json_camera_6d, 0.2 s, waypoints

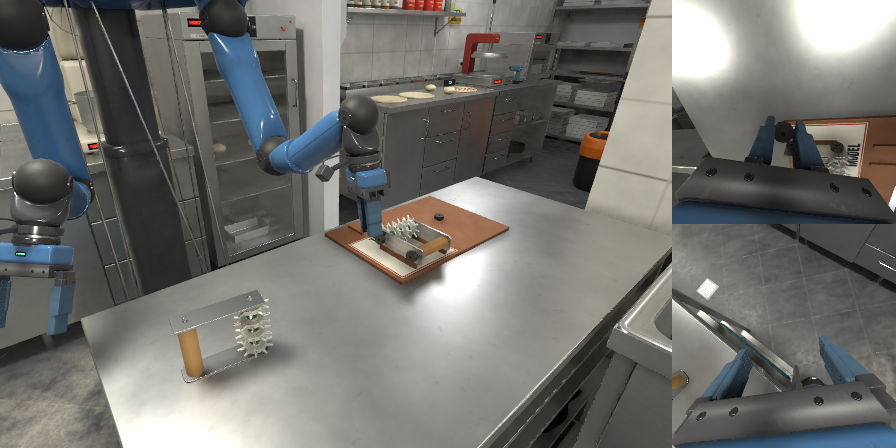R -482 155 604, -5 99 -9, -100 -5 8, 94. L 72 8 791, 13 94 31, -30 -26 92, 27. Base. Camera 509, 1 -89 -45
{"right": {"position": [-0.482, 0.155, 0.604], "rotation": [-0.075, -0.095, -0.993, -0.996, -0.047, 0.080], "gripper": 0.094}, "left": {"position": [0.072, 0.008, 0.791], "rotation": [-0.944, 0.216, -0.248, -0.301, -0.257, 0.918], "gripper": 0.027}, "base": [0.000, 0.000, 0.000]}

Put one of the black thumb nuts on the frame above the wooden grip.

{"right": {"position": [-0.482, 0.155, 0.604], "rotation": [-0.075, -0.094, -0.993, -0.996, -0.047, 0.079], "gripper": 0.094}, "left": {"position": [0.030, 0.019, 0.761], "rotation": [-0.891, 0.227, -0.393, -0.440, -0.212, 0.873], "gripper": 0.021}, "base": [0.000, 0.000, 0.000]}
